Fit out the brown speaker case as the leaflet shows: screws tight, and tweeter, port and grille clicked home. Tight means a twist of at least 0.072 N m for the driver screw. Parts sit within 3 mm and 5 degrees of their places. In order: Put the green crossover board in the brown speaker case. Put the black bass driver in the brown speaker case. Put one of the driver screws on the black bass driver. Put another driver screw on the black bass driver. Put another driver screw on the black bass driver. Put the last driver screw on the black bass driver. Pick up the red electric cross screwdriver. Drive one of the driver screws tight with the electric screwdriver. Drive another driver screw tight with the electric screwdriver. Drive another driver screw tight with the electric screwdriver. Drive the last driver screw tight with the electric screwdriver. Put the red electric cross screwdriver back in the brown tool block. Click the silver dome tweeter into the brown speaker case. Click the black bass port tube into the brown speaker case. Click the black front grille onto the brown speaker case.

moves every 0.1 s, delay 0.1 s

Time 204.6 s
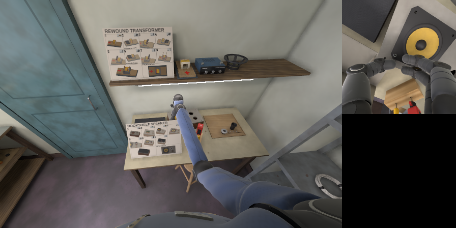C545 R512714431500600502582499557012t500482659i515517660m485516660e540676306 E495545

R539489509515499501500
R541490508517499500500
R542492508518500499500
R546493509518500498500
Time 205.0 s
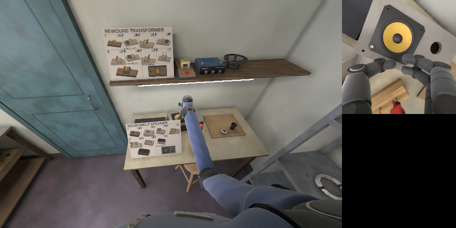C545 R529710436499597524582487556012t500482659i515517660m485516660e547681298 E495545

R549493508518500496500
R551494507518500495500
R552496506516500495500
R551497504514500495500
